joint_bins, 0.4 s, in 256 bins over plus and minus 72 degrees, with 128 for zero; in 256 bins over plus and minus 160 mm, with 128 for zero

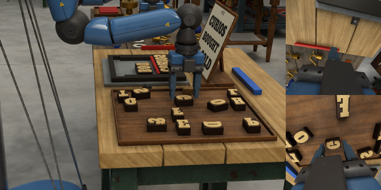R joints 15 8 95 0 -103 80, 471 -321 42, -1 0 -100, -100 8 1, 60. L joints 5 15 93 0 -108 -102, 520 250 82, 0 0 -100, -99 13 0, 0. Torso joints 739. Base. Camera 39 -1546 536, 23 90 -36, 97 -24 2

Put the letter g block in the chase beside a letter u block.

128 127 125 128 133 128 113 128 128 128 128 128 128 0 128 128 128 128
